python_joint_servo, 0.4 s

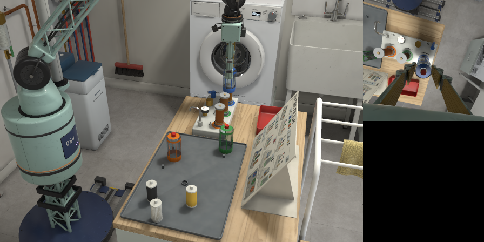R joints -30 39 89 0 51 -156, 762 426 214, 1 0 -100, -11 99 0, 57. Torso joints 148. Base. Camera 1035 -1215 1035, -25 79 -55, 96 29 -2
arm.servo_j([-0.528, 0.688, 1.554, -0.002, 0.889, -2.721])
arm.gripper.move(0.057)
torso.move(0.148)
base.move(0.000, 0.000, 0.000)

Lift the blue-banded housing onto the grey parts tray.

arm.servo_j([-0.481, 0.627, 1.534, 0.005, 0.978, -2.497])
arm.gripper.move(0.048)
